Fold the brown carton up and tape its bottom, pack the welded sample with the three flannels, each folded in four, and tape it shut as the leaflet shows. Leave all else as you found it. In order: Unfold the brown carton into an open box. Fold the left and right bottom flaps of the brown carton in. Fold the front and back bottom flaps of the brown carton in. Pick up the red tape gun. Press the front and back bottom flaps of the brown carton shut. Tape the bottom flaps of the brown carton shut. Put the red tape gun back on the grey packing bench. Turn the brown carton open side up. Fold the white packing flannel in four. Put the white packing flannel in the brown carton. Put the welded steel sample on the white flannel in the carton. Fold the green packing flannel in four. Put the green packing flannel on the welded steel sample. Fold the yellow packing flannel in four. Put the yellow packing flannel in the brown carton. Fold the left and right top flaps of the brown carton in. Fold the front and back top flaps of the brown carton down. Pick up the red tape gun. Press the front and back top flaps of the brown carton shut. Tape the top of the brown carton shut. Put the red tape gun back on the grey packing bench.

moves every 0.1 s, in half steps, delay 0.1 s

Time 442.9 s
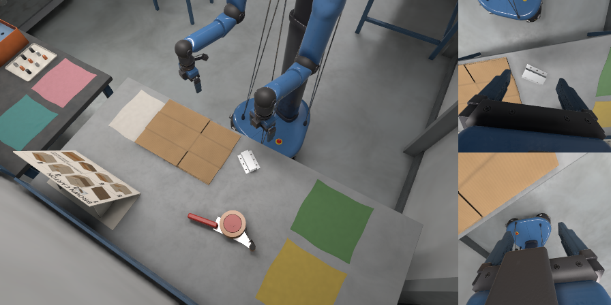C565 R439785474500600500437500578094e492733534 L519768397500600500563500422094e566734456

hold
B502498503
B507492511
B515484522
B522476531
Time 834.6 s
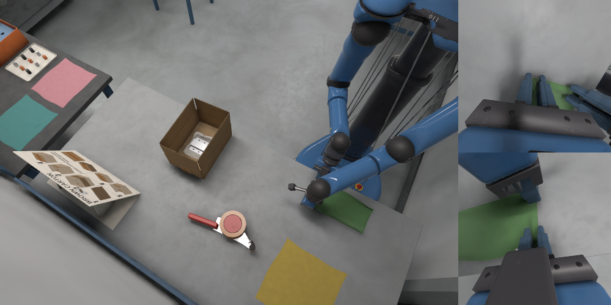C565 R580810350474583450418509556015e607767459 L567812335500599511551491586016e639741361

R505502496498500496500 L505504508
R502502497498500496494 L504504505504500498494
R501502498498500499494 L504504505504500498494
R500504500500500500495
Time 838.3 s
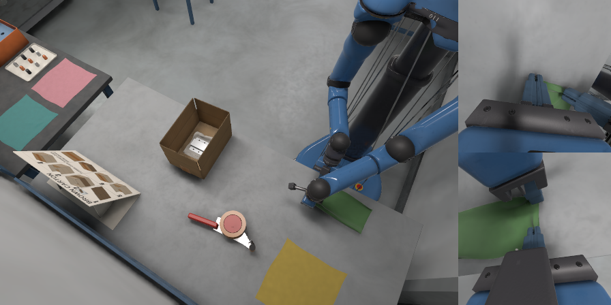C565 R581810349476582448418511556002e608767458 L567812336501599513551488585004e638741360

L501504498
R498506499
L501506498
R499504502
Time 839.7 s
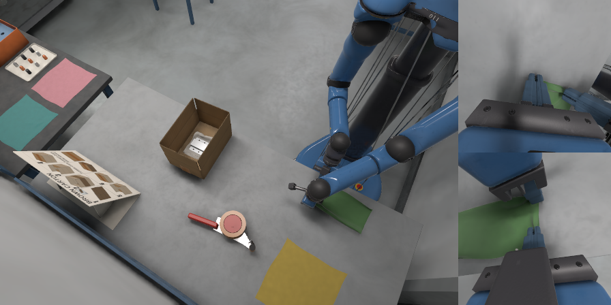C565 R581810349476582448418511556002e608767458 L567812336502599513551488585004e638741360

R498506499 L500504500
hold
R499504502
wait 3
R498504499508502510511 L501506498
R497502501514502518518
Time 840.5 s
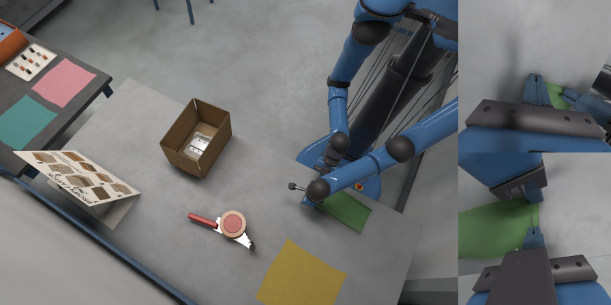C565 R581810349476582448418511556002e608767458 L567812336502599513551488585004e638741360

R496502502516502517500
R493500503510500511526
R493500503504500505500
R492502505500500500506
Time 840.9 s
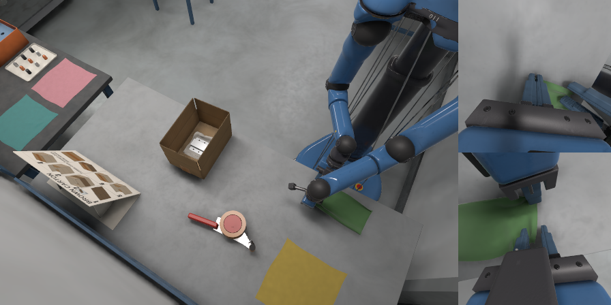C565 R580810350466583456418497557028e606767455 L567812336502599513551488585004e638741360

R492502505498500496500
R493502503495500492500
R494504501491500488500
R497504501489500484500
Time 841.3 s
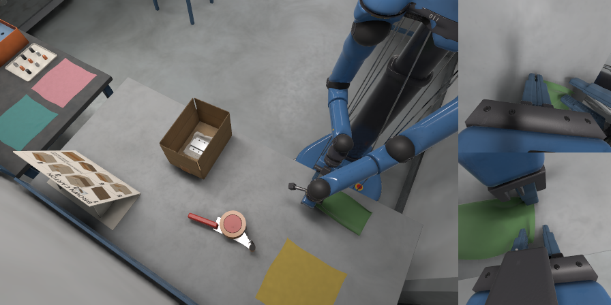C565 R579810351469583454418502557034e607767457 L567812336502599513551488585004e638741360

hold
hold
R501502498500500500500
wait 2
R500496500
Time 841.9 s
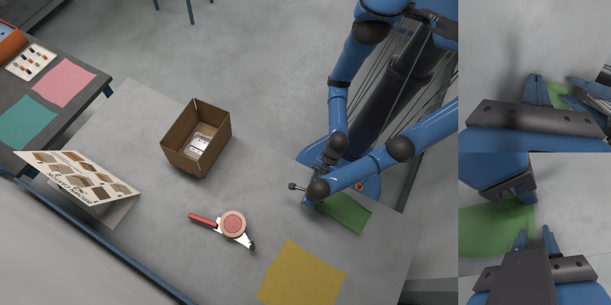C565 R579810351474583450419509557034e608767459 L567812336502599513551488585004e638741360

R501490498
R506488494500504500500
R511492490500510500500
R513498487500512500500
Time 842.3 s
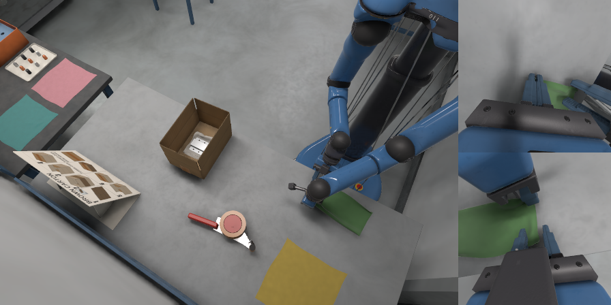C565 R580808350473583451420509559034e608767458 L567812336502599513551488585004e638741360

R512504489500510500500
R509504494500506500500
hold
hold
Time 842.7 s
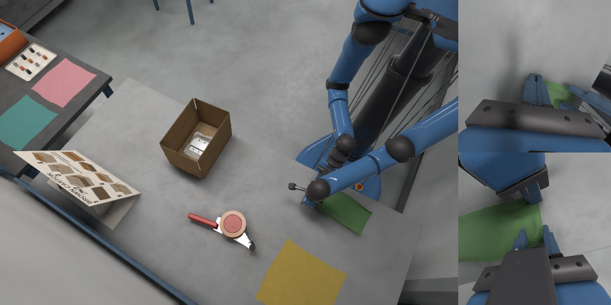C565 R582809349470583453424509564034e606767456 L567812336502599513551488585004e638741360

R498500499
hold
R493502503
R490504505
R493506503
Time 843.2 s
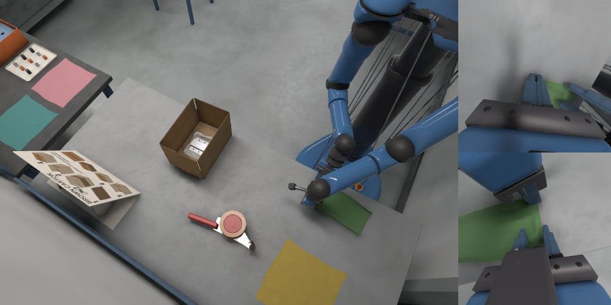C565 R581809349470583453424509564034e606767456 L567812336502599513551488585004e638741360

R497510501
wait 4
R498504499
hold
R498506499
R499506497499500497496
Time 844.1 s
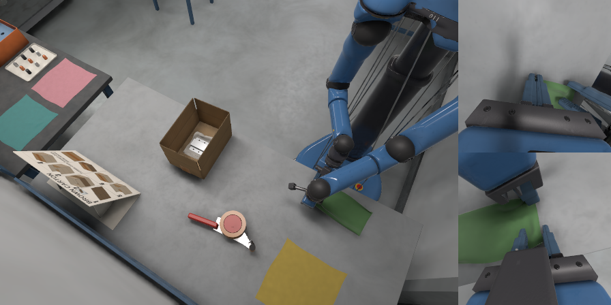C565 R580810349470583452424509564034e606767456 L567812336501599513551488585004e638741360

R500506496
R503506495498500496490
R504504493
R505504492496500495493
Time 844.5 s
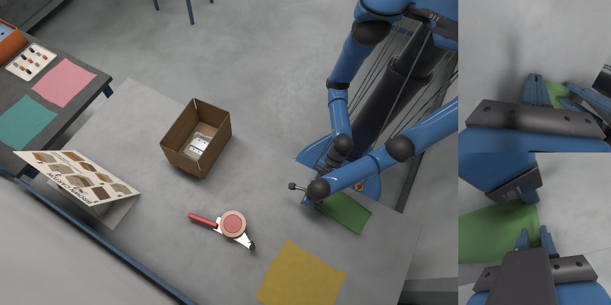C565 R580810349470583452424510564026e606767457 L567812336501599513551488585004e638741360

R508504491
R507504493498500496497
R504504493498500496500
R504504493498498496495
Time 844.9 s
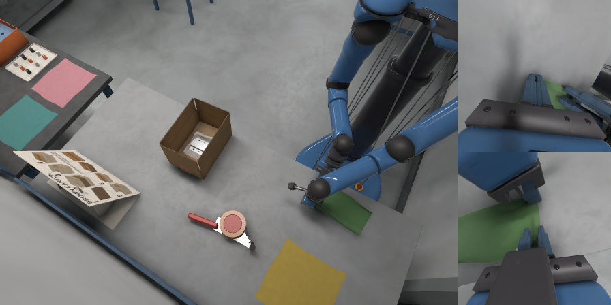C565 R581810349472582451424512564017e606767457 L567812336502599513551488585004e638741360

R504504493498498496500
R503504495499500497494
R503504495498500499494
R499504497500500500495
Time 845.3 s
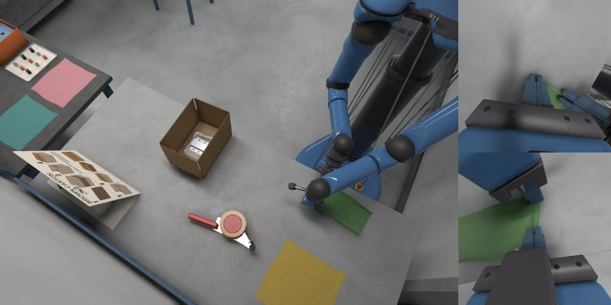C565 R582810348474582450424515564003e606767456 L567812336501599513551488585004e638741360

hold
hold
hold
hold
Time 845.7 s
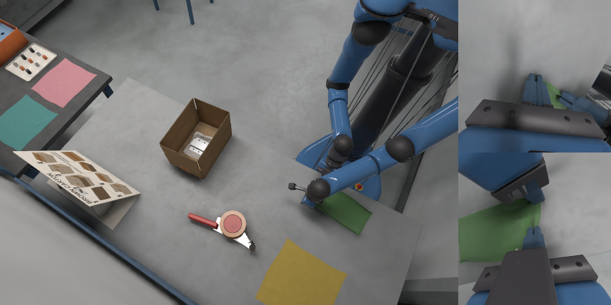C565 R582810347474582449424515564002e606767456 L567812336501599513551488585004e638741360

hold
R500506500
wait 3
R499502502503500502500 L503498499503500502500
R499500502507498507500 L503490499504502505500
R499496502510498514500 L507480497506502509500
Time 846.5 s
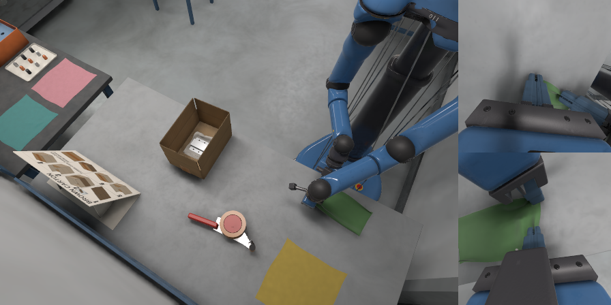C565 R582810348473582450424514564002e606767456 L568812336501599514551487585004e639741360

R502488501514498516500 L513472494510502511500
R508478498514496518500 L521468489511502512500
R515470495514494518500 L526468485510502514500
R522466488512494515500 L526468485510504514500
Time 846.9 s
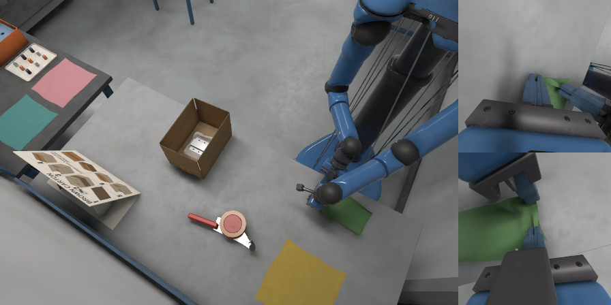C565 R583807348463583458422497562002e605768452 L571805335492597521554486583003e645746360

R526464485510494511500 L526468485510504514500
R527464484506494509500 L527468484512504515500
R527466484506494509500 L527470484511504516500
R528468482508494510500 L528472485513502517500
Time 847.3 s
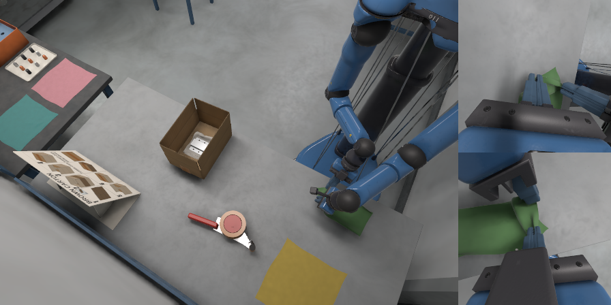C565 R589799344458582461419486558002e604769445 L577798331482594530558486580003e653751358

R530468481507496511500 L529474483514502518500
R530470481507496511500 L530474481514504518500
R530472481509496512500 L529472483512504519500
R527474484508498510500 L527476486511502516500
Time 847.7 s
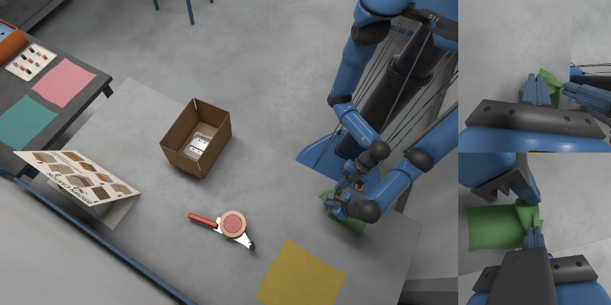C565 R596792340452580464419476554002e606769437 L583792327469587539562487578003e660754355

R525478487506498509500 L522480488510502514500
R518482490505498508500 L515484491509502512500
R511488493504498505500 L511490493506500509500
L507494497
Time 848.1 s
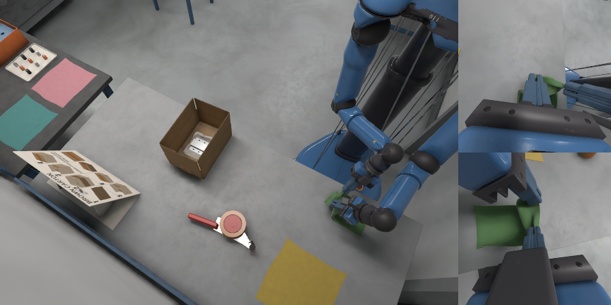C565 R601787337448579467420468551002e608768429 L588788324461580546564488576003e666756354

hold
R500498500
hold
hold
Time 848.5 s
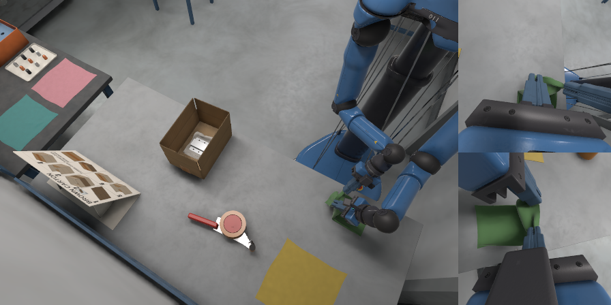C565 R601787337448579468420468551002e609768428 L589787324460579546564488576003e666756354

hold
R500502500 L500502500
Re499492502 Le500492500
Re499482506 Le502482501
Re497474508 Le503476502
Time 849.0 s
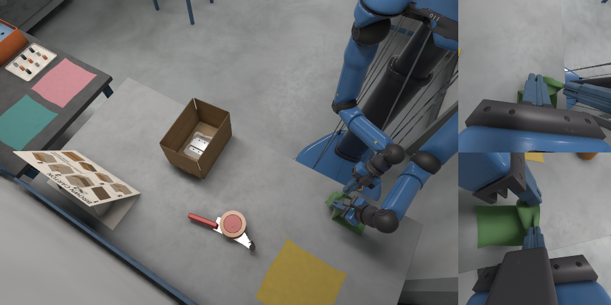C565 R601787337448579468420468551002e609767428 L588787324460579546564488576003e666755354

Re496470510 Le502472504
Re496466510 Le503468502
Re497466508 Le502466501
Re497466508 Le502468501
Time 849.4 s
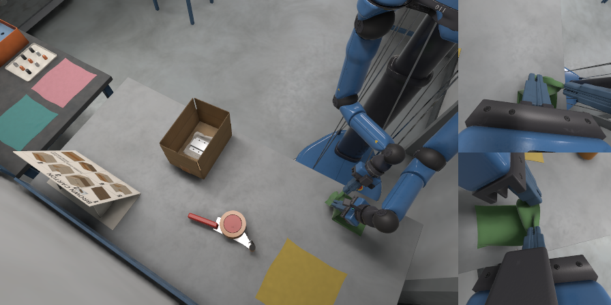C565 R601787337448579468420468551002e608760430 L588787324461579546564488576003e667749354

Re499470506 Le502470501
R500498500e500476504 L500498500e500476500
Re499486502 Le500486500
hold
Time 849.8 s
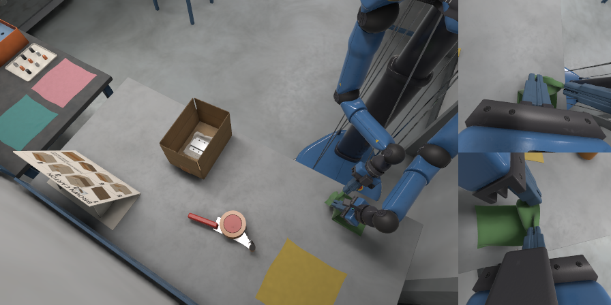C565 R601787337448579468420468551002e608754431 L588787324461579546564488576003e667742355

hold
R504502498 L504500498502500501500
R509504496501500503500 L508504495502500504500
R513506494 L511508493505502508500
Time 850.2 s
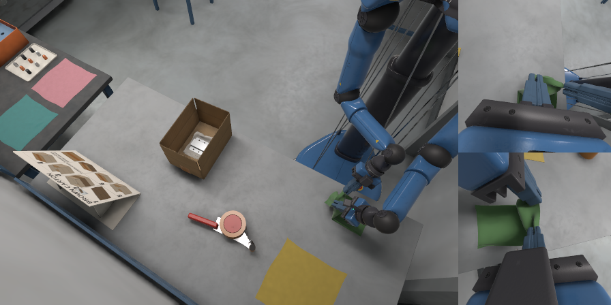C565 R601788337448579468420468551002e608753431 L589788324460579547564488576003e667742354

R517510492502498504500 L517510492508502510500
R522514488502498504500 L520512487509500512500
R523516486502498504500 L523514486509502512500
R522516488502498504500 L523514486509502512500
